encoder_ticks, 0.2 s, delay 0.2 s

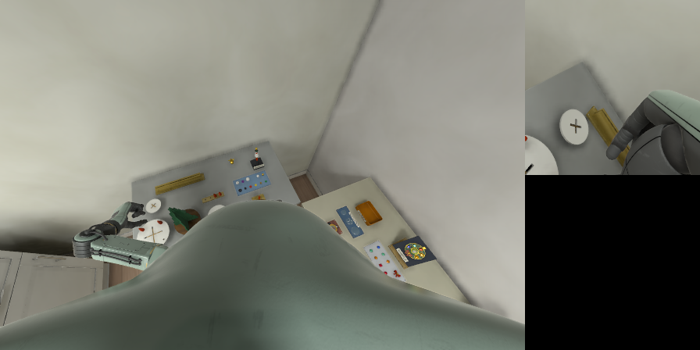R joints -79 29 64 -43 -83 48, 335 566 968, 20 -30 -94, 90 44 5, 11, tips 19 35 149, 21 77 150, 8 53 90, -13 48 79. Torso joints 825. Base. Camera 96 0 1788, 49 0 -87, -1 -100 0
1147,2379,2774,1557,1104,2596,11,19,35,149,21,77,150,8,53,90,-13,48,79,825,0,0,2048

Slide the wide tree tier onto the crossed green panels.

1144,2388,2759,1607,1116,2356,13,19,34,149,20,79,150,7,53,89,-13,48,80,825,0,0,2048
